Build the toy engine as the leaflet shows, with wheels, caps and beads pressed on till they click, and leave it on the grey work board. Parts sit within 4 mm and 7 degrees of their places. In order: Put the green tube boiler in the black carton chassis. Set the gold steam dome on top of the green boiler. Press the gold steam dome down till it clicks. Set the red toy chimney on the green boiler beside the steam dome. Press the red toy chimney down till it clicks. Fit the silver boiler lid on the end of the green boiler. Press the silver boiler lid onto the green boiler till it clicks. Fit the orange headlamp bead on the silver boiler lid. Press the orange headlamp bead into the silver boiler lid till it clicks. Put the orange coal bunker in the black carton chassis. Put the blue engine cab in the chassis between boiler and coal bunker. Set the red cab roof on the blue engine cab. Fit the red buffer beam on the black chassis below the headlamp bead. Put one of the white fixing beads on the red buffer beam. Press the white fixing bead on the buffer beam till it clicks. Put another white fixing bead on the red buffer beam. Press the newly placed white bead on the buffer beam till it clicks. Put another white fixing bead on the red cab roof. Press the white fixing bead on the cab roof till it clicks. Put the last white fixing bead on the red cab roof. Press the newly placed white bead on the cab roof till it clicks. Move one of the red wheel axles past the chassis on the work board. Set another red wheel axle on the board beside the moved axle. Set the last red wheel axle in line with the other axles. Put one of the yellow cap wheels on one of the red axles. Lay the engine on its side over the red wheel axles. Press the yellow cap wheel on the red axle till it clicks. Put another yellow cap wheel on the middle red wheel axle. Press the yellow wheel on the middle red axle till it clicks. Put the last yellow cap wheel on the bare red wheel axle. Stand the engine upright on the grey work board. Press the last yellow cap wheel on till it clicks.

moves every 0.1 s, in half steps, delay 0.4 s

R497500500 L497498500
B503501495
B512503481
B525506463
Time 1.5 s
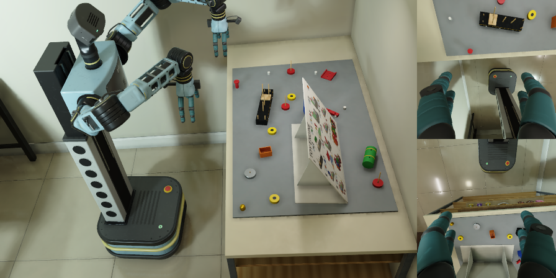C546 R447774558500600500510500599112t519434631i519566631m481566631r481434631e394722502 L479774651500600500490500401112t519566631i519434631m481434631r481566631e416732693

R505502496 B536508447
B542509438
B545510434
B543509436
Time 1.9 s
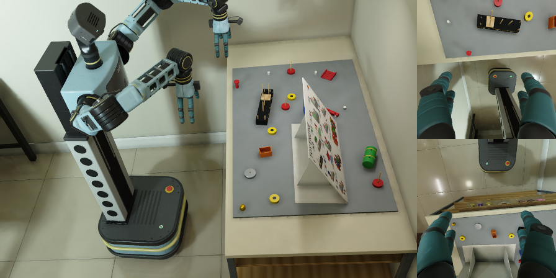C546 R447773555500600500514500599112t519434631i519566631m481566631r481434631e394722502 L482773647500600500486500401112t519566631i519434631m481434631r481566631e420732692

B537508444
B527506459
L490496500 B515504477
B507503488
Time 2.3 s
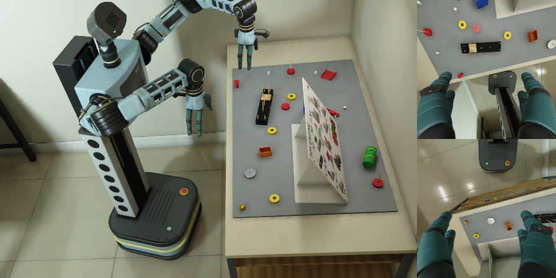C546 R457774538499600500531500595112t519434631i519566631m481566631r481434631e393722496 L508774622499600500469500405112t519566631i519434631m481434631r481566631e451732679

B510506483
L496498502 B520512467
B531518449
B538523438
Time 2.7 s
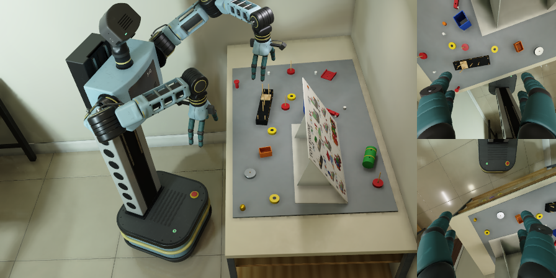C546 R460774527500600500541500591112t519434631i519566631m481566631r481434631e391722491 L519774606499600500459500409112t519566631i519434631m481434631r481566631e472732666

B541524434
B539523436
B534520444
B526515457
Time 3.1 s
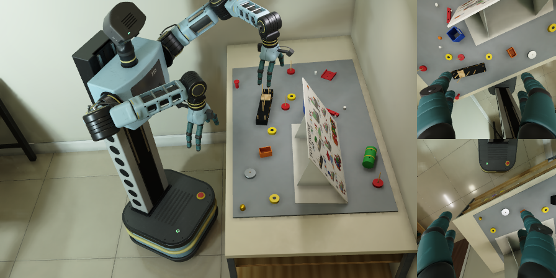C546 R461774520500600500551500586112t519434631i519566631m481566631r481434631e391722491 L528773591500600500449500414112t519566631i519434631m481434631r481566631e486732658

B515509475
hold
hold
hold
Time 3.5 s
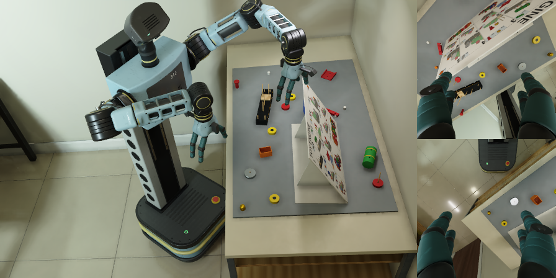C546 R464774507500600500565500576112t519434631i519566631m481566631r481434631e389722492 L544774566499600500435500424112t519566631i519434631m481434631r481566631e513732638

hold
hold
hold
hold
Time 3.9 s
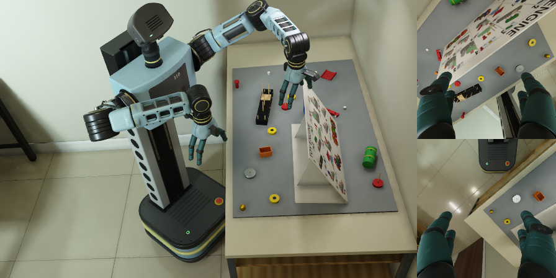C546 R464774505500600500567500574112t519434631i519566631m481566631r481434631e388722491 L544773562500600500433500426112t519566631i519434631m481434631r481566631e519732633

hold
L504490511497502498500
L517484518496504495500
L539470532492508491500
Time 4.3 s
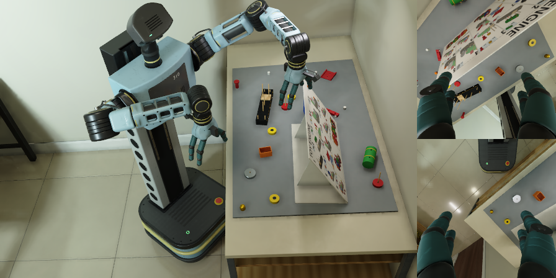C546 R464774505500600500567500574112t519434631i519566631m481566631r481434631e388722492 L545774561500600500433500426112t519566631i519434631m481434631r481566631e519732632

L555456546486510485500
L568444559480516480500
L575438566475518476500
L577438570472522474500
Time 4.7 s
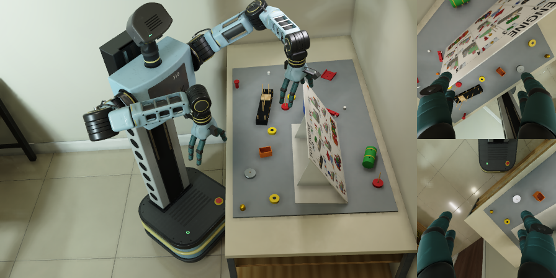C546 R464774505500600500567500574112t519434631i519566631m481566631r481434631e388722491 L546772563501600499432500427112t519566631i519434631m481434631r481566631e519732634

L580438570468524473500
L580438570468524473500
L578436569466524475500
L577438568468522476500e492518547
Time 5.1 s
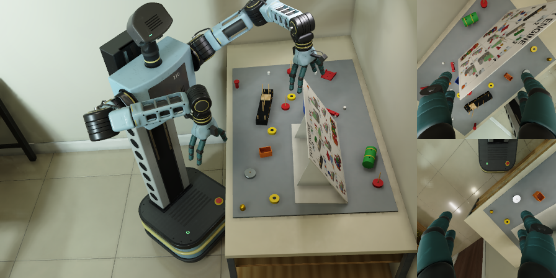C546 R464774505500600500567500574112t519434631i519566631m481566631r481434631e388722491 L558764572511598487426499433112t519566631i519434631m481434631r481566631e519733643

L576440565470520477500e492512534
L568446559474516481500
L560452550480512487500
L542464537487508490500
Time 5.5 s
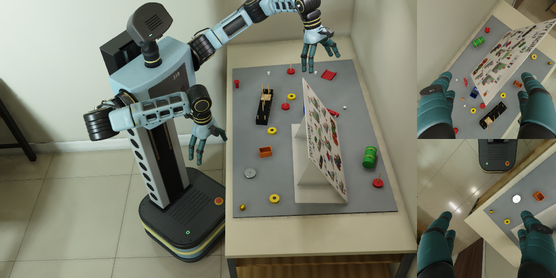C546 R464774505500600500567500574112t519434631i519566631m481566631r481434631e388722491 L571753583521592467417499444112t519566631i519434631m481434631r481566631e518737654

L528474523492504494500
L513486512
hold
hold
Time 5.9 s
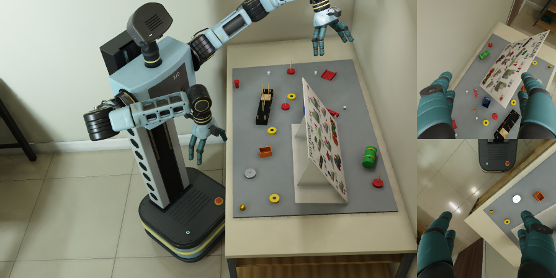C546 R464774505500600500567500574112t519434631i519566631m481566631r481434631e388722492 L583745592526584452412499452112t519566631i519434631m481434631r481566631e517738659

hold
hold
hold
hold
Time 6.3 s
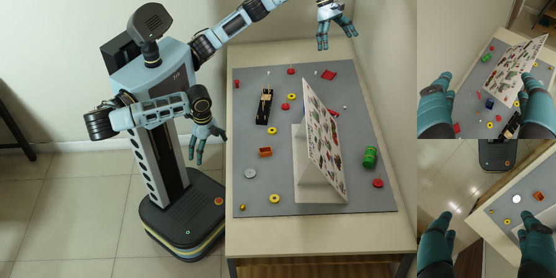C546 R464774505500600500567500574112t519434631i519566631m481566631r481434631e388722492 L586742594527582449412500453112t519566631i519434631m481434631r481566631e517738658

hold
hold
hold
hold
L493496500
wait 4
R497496500 L496494499
R497486500e503486500 L496484499e500484500
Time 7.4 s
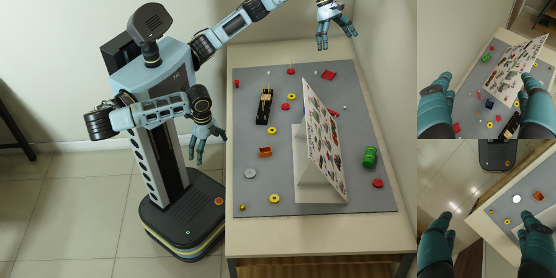C546 R464774505500600500567500574112t519434631i519566631m481566631r481434631e388722492 L586742594527582450412500453112t519566631i519434631m481434631r481566631e517738658

R497470500e503470500 L496468499e500468500
R496450499e503452500 L494448501e501450498
R496436499e502444501 L496434502e500440493
R496432499e503442502 L496432502e500438493
R497436500e503444502 L496434499e500440493
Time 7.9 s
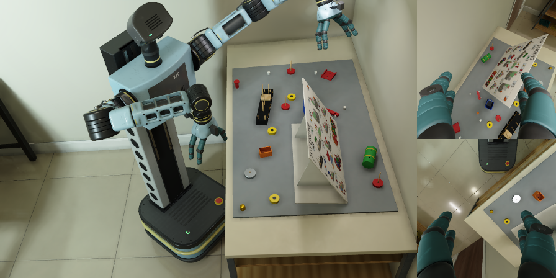C546 R464773505500600500567500574112t519434631i519566631m481566631r481434631e388722492 L586741594527582449412500453112t519566631i519434631m481434631r481566631e517737658

R497444500e504446501 L496442499e501444496
R497446500e503446500 L497446500e501446498
R497446500e503446500 L497444500e501444498
R497446500e503446500 L497446500e500444500
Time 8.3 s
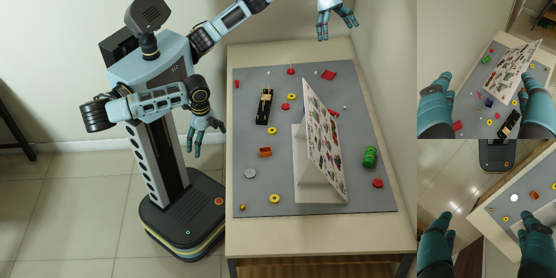C546 R464763505500600500567500574112t519434631i519566631m481566631r481434631e388714492 L586731594527582449412500453112t519566631i519434631m481434631r481566631e517728657

R497456500e502448497 L496454499e500450503
R496472499e502464497 L496470499e502466504
hold
hold
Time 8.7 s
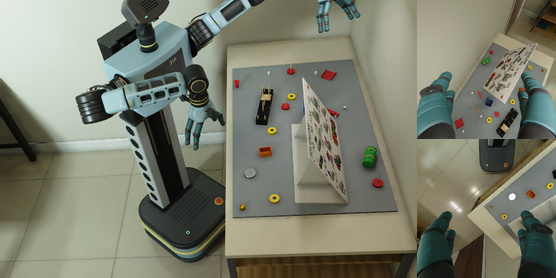C546 R464754505500600500567500574112t519434631i519566631m481566631r481434631e388705492 L586722594527582449412500453112t519566631i519434631m481434631r481566631e517719657

hold
hold
hold
B501499497
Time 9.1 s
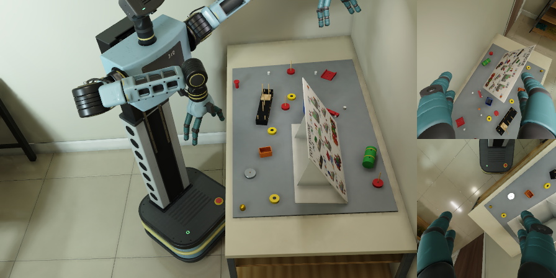C546 R464749505500600500567500574112t519434631i519566631m481566631r481434631e388698491 L586718594527582450412500453112t519566631i519434631m481434631r481566631e517713658

B505496486
B511490469
B517485452
B521481440
B522480435
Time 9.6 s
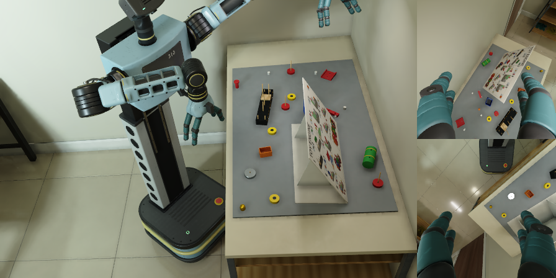C546 R463749505500600500567500574112t519434631i519566631m481566631r481434631e388698491 L586718593527582449411500453112t519566631i519434631m481434631r481566631e517713658

B521480436
B519482444
B514487458
B508493477
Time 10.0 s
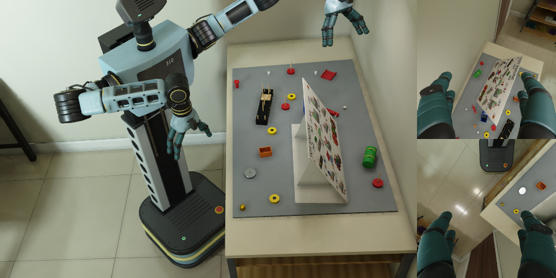C546 R450749487500600500577500563112t519434631i519566631m481566631r481434631e375698486 L584718557519582446406500467112t519566631i519434631m481434631r481566631e524713635

B504497488
B507497483
B514494466
B521491449
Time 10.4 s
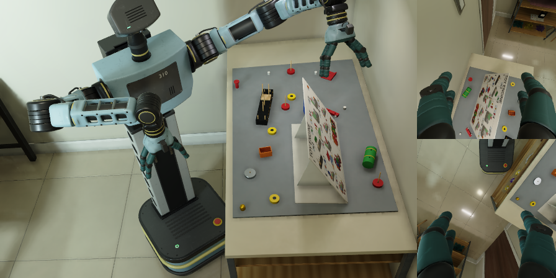C546 R432750471500600500586500551112t519434631i519566631m481566631r481434631e357698482 L575717521511582444402500481112t519566631i519434631m481434631r481566631e528713605

B526488438
B528487434
B526487436
B522489445
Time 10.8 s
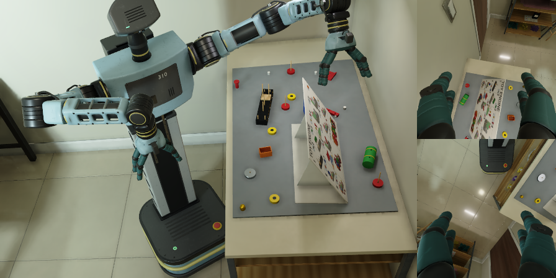C546 R426748468499600499589501545112t519434631i519566631m481566631r481434631e352698481 L572717508507581442401500488112t519566631i519434631m481434631r481566631e530713594

L500494517497500500500 B516492460
B509496479
hold
hold
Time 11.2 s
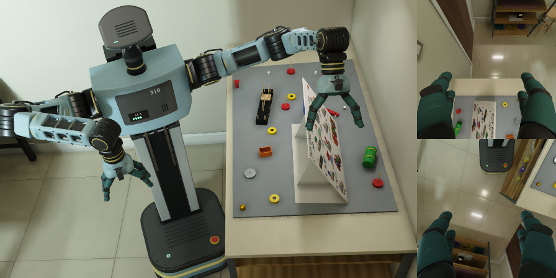C546 R404750451500600501596500528112t519434631i519566631m481566631r481434631e335698480 L555718462496582443400500507112t519566631i519434631m481434631r481566631e530713558

hold
hold
hold
hold
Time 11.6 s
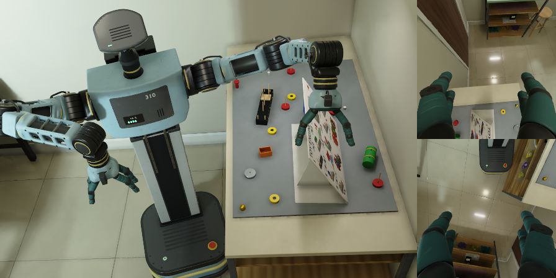C546 R397749449500600500597500523112t519434631i519566631m481566631r481434631e328698481 L548717452493582443401500512112t519566631i519434631m481434631r481566631e529713544

hold
hold
L498500506t500499500i500501500m500501500r500499500
L502514511502502507500t500488500i500512500m500512500r500488500
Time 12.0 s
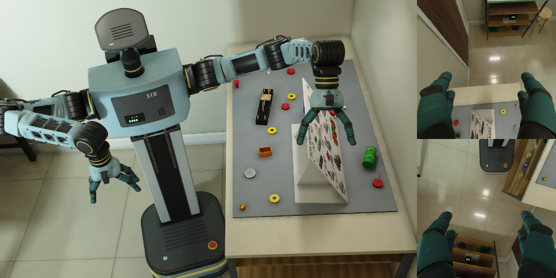C546 R398749449500600500597500523112t519434631i519566631m481566631r481434631e328698481 L549718452493582443401500512112t519566631i519434631m481434631r481566631e529713544

L507534518505502516500
L517566530510504533500t500489500i500511500m500511500r500489500
L528596543515502546500t500489500i500511500m500511500r500489500
L534618551516498555500t500489500i500511500m500511500r500489500
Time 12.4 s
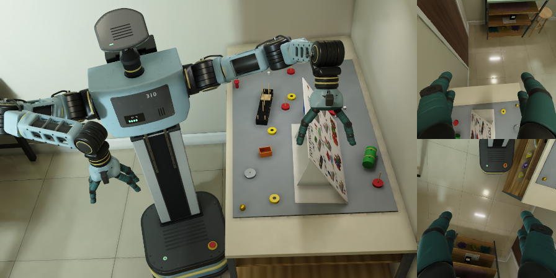C546 R398749449500600500597500523112t519434631i519566631m481566631r481434631e328698481 L549718452493582443401500512112t519565631i519435631m481435631r481566631e529713544

L536630552517492558500t500489500i500511500m500511500r500489500
L536634552515484556500t500489500i500511500m500511500r500489500
L537632550514476555500t500496500i500510500m500510500r500490500
L540630553512466551500t500496500i500504500m500504500r500496500
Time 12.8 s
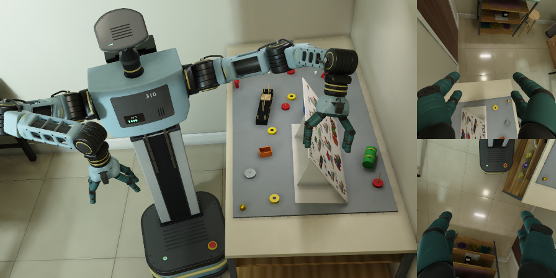C546 R398749449500600500597500523112t519434631i519566631m481566631r481434631e328698481 L552729457477582448403481513085t519550631i519449631m481449631r481551631e531717545

L542628557511458548500t500497500i500504500m500504500r500496500
L549624564509452544500t500495499i500506499m500506499r500494499
L554620571507446540500t500484497i500524495m500524495r500476495
L560614580505438536500t500494499i500509499m500509499r500491499
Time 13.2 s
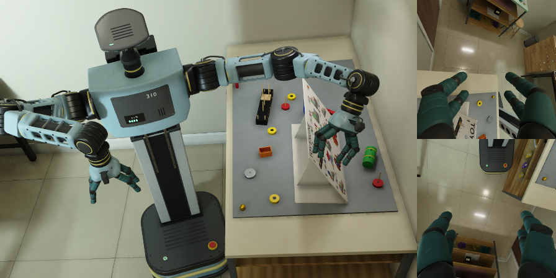C546 R398749449500600500597500523112t519434631i519566631m481566631r481434631e328698481 L558751465456575451413450502062t519539631i519461632m481461632r481539631e534727549

L562610587505434534500t500503500i500496500m500496500r500504500
L566604595504430531500
L570598600505426526500t500506501e484526585
L574590605506424522500e482526584
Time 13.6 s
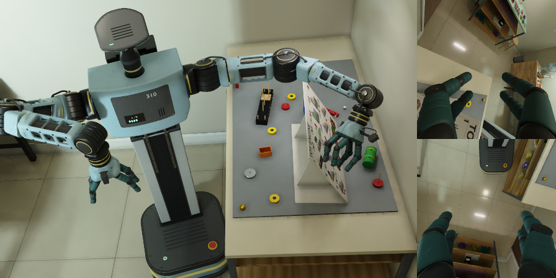C546 R398749449500600500597500523112t519434631i519566631m481566631r481434631e328698481 L566771475452565442432430478041t519530630i519473630m481473630r481527630e535735557

L575582606506424519500e473526582
L574576608507422518500
L574572611510420517500
L574570611514418515500
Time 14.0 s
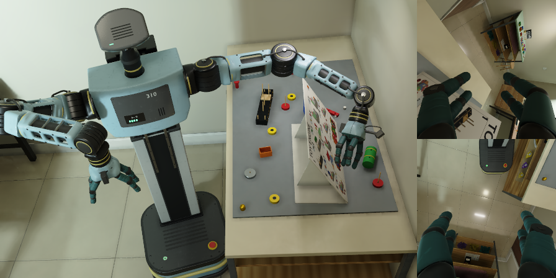C546 R398749449500600500597500523112t519434631i519566631m481566631r481434631e328698481 L578788489468560427459421454055t519536631i519465631m481465631r481535631e534741571

L574566611516418515500
L572562607519418514500
L569560602521416516500
L562558591525418516500
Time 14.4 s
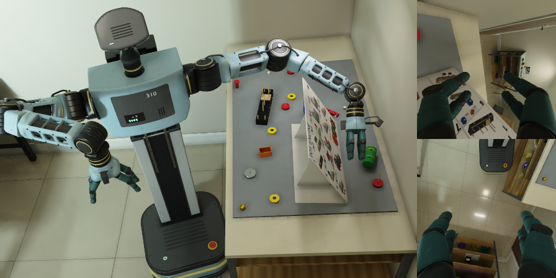C546 R398749449500600500597500523112t519434631i519566631m481566631r481434631e328698481 L591801507495561421492421439056t519536631i519464631m481464631r481536631e530744584

L557556580527420518500
L550556567530422520500
L542558554532422524500
L533560540532426527500
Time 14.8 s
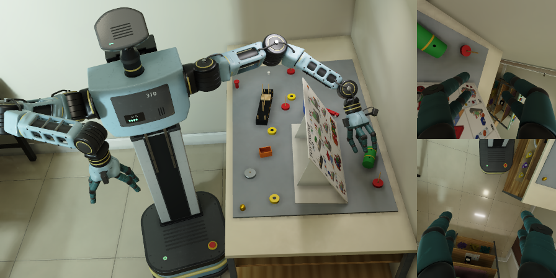C546 R398749449500600500597500523112t519434631i519566631m481566631r481434631e328698481 L603813524524570432529429436056t519536631i519464631m481464631r481536631e527743591

L522560527531430528500
L514552515528444523500
L507540510521458518500
L502522504514476511500
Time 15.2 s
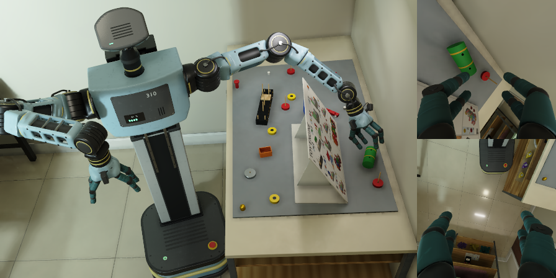C546 R398749449500600500597500523112t519434631i519566631m481566631r481434631e328698481 L612822536538583459564444447056t519536631i519464631m481464631r481536631e529737585

L499510502506488505500
L497502500
hold
hold
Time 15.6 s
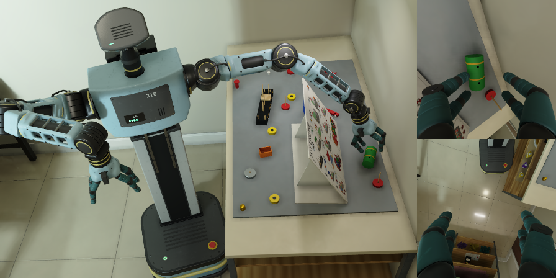C546 R398749449500600500597500523112t519434631i519566631m481566631r481434631e328698481 L615830540535592483584461463056t519536631i519464631m481464631r481536631e533740573

hold
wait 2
L496506502
L495516504
L494534505
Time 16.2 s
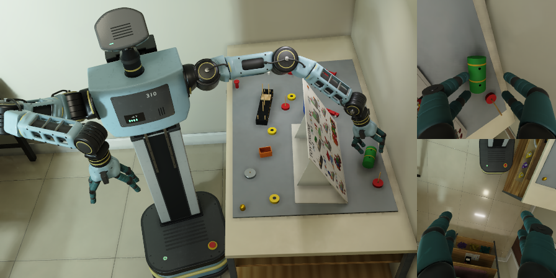C546 R398749449500600500597500523112t519434631i519566631m481566631r481434631e328698481 L615831540535593485586462465056t519536631i519464631m481464631r481536631e534741571

L495548504
L495556504503500500500
L496554502t500494500i500506500m500506500r500494500
L496542502t500488500i500512500m500512500r500488500
L496528502t500488500
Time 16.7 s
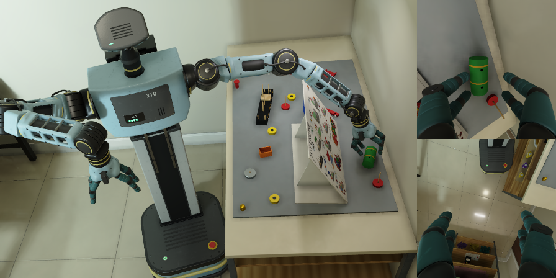C546 R398749449500600500597500523112t519434631i519566631m481566631r481434631e328698481 L615835540535593485586462465056t519536631i519464631m481464631r481536631e534743570

L497514500t500498500i500504500m500504500r500496500
Lt500495498i500509498m500509498r500492498
Lt500491497i500514496m500514496r500486496
Lt500488497i500516496m500516496r500483496
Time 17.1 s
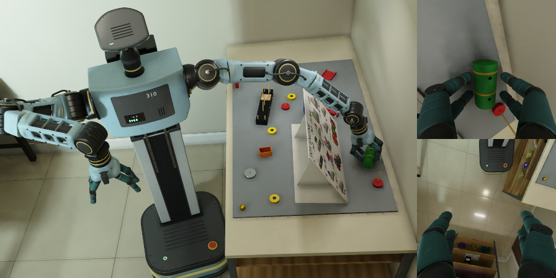C546 R398749449500600500597500523112t519434631i519566631m481566631r481434631e328698481 L615843540534593486586463464042t519529631i519470631m481470631r481530631e534748565

hold
hold
Lr500485496
hold
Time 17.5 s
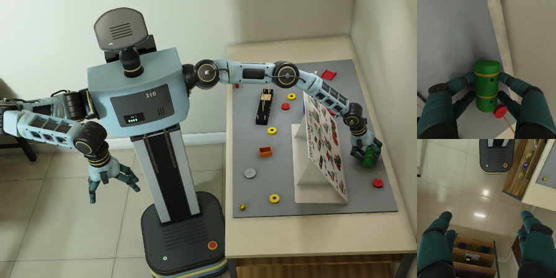C546 R398749449500600500597500523112t519434631i519566631m481566631r481434631e328697481 L615844540535593486586463464036t519526630i519474630m481474630r481526630e534750563

hold
L497494500
L498484503
L497464508
L494442518
L489426534
L483418552
L480418570e480436583
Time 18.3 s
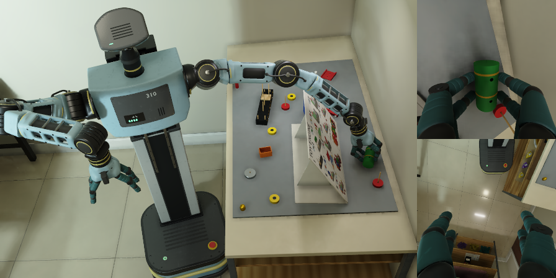C546 R398749449500600500597500523112t519434631i519566631m481566631r481434631e328697481 L615844540535593487586463464035t519525630i519474631m481474631r481526630e534750564

L478418579e474442585
L479424582
L481430576
L484444558
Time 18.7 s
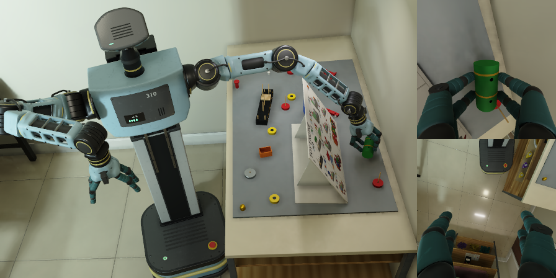C546 R398749449500600500597500523112t519434631i519566631m481566631r481434631e328698481 L613832546535593487586462464035t519525630i519474631m481474631r481526630e534741573

L487460540
L492478521
hold
hold
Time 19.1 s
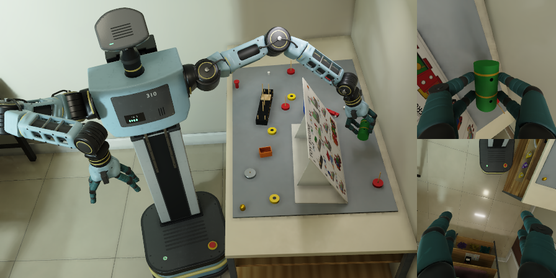C546 R398749449500600500597500523112t519434631i519566631m481566631r481434631e328698481 L610820558535593487586462465035t519525630i519474631m481474631r481526630e529731586

hold
L498498503
hold
B500500503
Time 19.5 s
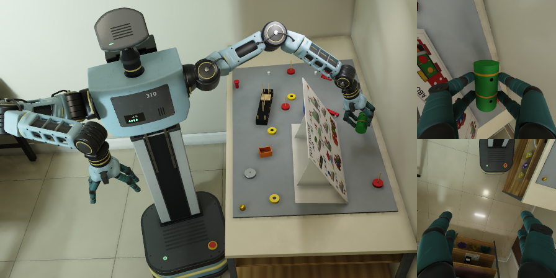C546 R398749449500600500597500523112t519434631i519566631m481566631r481434631e328698481 L609817562535593486586463464035t519525630i519474631m481474631r481526630e526728590

B501499512
B503498525
B505497539
R497500500 B506496551
B507495561
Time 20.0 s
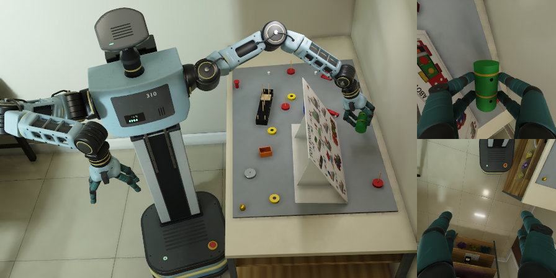C546 R398749449500600500597500523112t519434631i519566631m481566631r481434631e328698481 L609817563535593487586463465035t519525630i519474631m481474631r481526630e526728590

B507495568
B508495574
B509495578
B509494579
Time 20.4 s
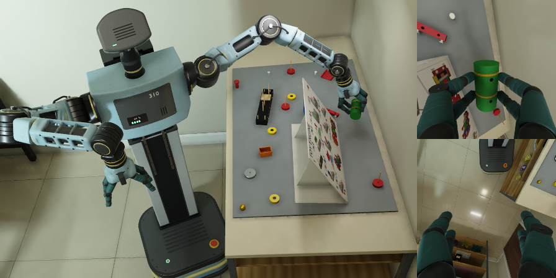C546 R411749446500600500594500535112t519434631i519566631m481566631r481434631e336698471 L607817586536593491590463476035t519525630i519474631m481474631r481526630e522728600

B509494577
B508495573
B508495567
B506496558
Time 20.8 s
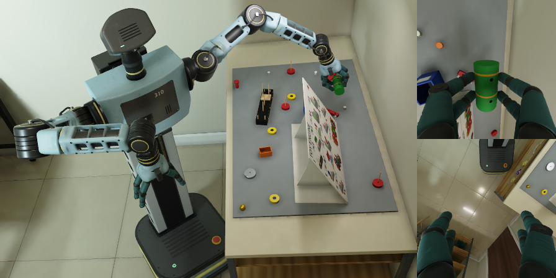C546 R435749447500600500584500554112t519434631i519566631m481566631r481434631e356698455 L596817625537593499593463496035t519525630i519474631m481474631r481526630e510728620

B505496547
B504498535
Lt500492498 B503498522
B501499510
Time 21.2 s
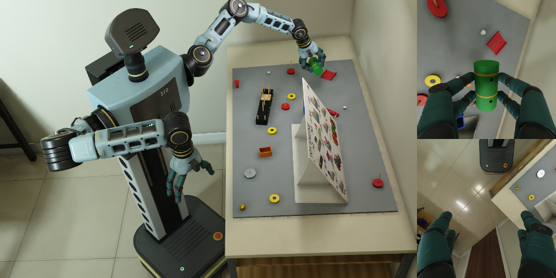C546 R457749451500600500571500570112t519434631i519566631m481566631r481434631e378698443 L577817659537593507592463515035t519525630i519474631m481474631r481526630e494728637

B500499509
B501498519
B501496533
B502494546
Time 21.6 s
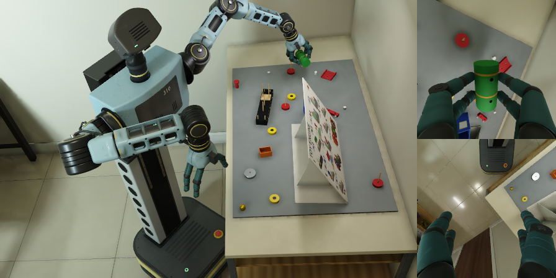C546 R466749455500600500564500577112t519434631i519566631m481566631r481434631e391698439 L567817673536593510590463523035t519525630i519474631m481474631r481526630e484728645

B503492557
B503491566
B503491573
B504491577
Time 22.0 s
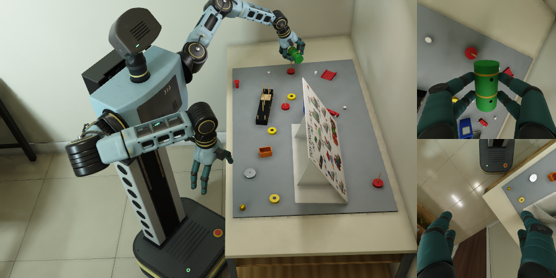C546 R472749458500600500559500581112t519434631i519566631m481566631r481434631e396698437 L558817682535593512588463529035t519525630i519474631m481474631r481526630e479728648

B504490579
B504490578
B503490575
B503491569
